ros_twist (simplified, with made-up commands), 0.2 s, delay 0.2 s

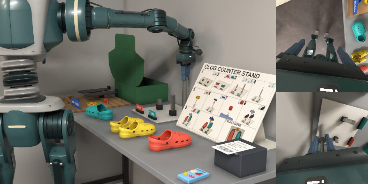R 428 -662 969, 0 1 -100, -80 60 0, 24. L 271 51 1077, 0 0 -100, 0 -100 0, 110. Base. Camera -1431 -456 1294, 98 1 -21, 1 -100 -1

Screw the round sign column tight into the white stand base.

right_twist: {linear: {x: -0.002, y: -0.004, z: 0.000}, angular: {x: 0.00, y: 0.00, z: -0.75}}
right_gripper: {position: 0.021}
left_twist: {linear: {x: 0.000, y: 0.000, z: 0.000}, angular: {x: 0.00, y: 0.00, z: 0.00}}
left_gripper: {position: 0.110}
cmd_vel: {linear: {x: 0.000, y: 0.000}, angular: {z: 0.00}}
